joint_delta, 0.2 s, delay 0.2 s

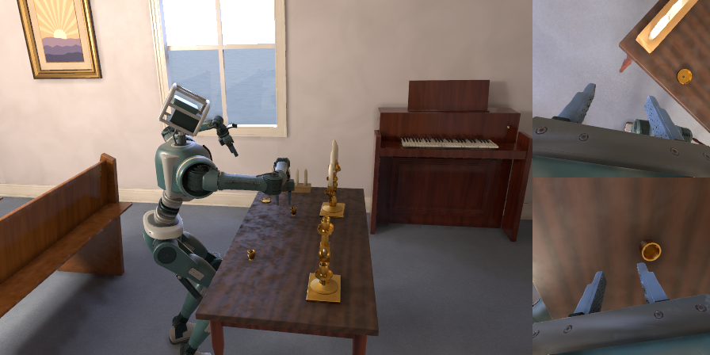R joints 82 21 -87 84 -98 90 -6, 499 -66 76, 0 -1 -100, 93 -37 0, 47. L joints 73 95 -53 128 -90 84 34, 378 389 236, 41 -1 -91, 0 -100 1, 73. Torso joints 296. Base. Camera -242 -1885 930, 32 88 -34, 94 -35 -3

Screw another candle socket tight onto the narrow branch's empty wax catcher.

R501449497352502485337500 B500500500
